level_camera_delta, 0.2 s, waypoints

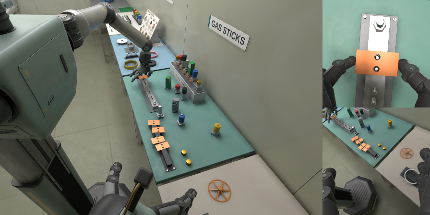R -22 336 154, 28 58 77, 90 13 -42, 126, tips 0 -75 145, 23 74 147, 0 74 147, -23 74 147. L -139 737 1174, -16 90 41, 95 2 32, 64, tips 0 43 145, 23 -87 140, 0 -39 147, -23 -87 140. Base. Camera 798, 0 67 75, 100 0 0

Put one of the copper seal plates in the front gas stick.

R500500500500500500500 L500503500500500501485t500495500i500499500m500506499r500499500 B500500500
